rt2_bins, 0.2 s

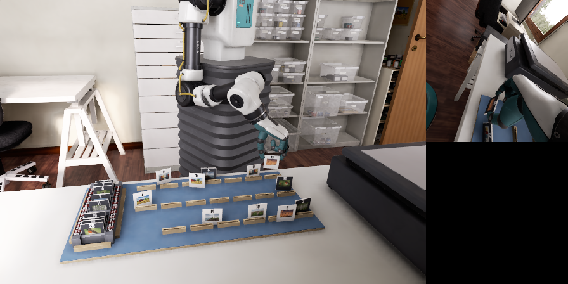R 387 -174 76, 0 0 -100, 71 70 0, 27, tips 15 17 124, 15 75 125, 7 43 70, -10 40 62, -21 40 56. Base. Camera 857 -844 460, -69 61 -39, 66 75 2

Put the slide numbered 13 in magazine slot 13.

0 126 117 150 128 128 111 222 128 128 128 128 128 128 128 128 128 128 128 128 128 129 127 128 128 128
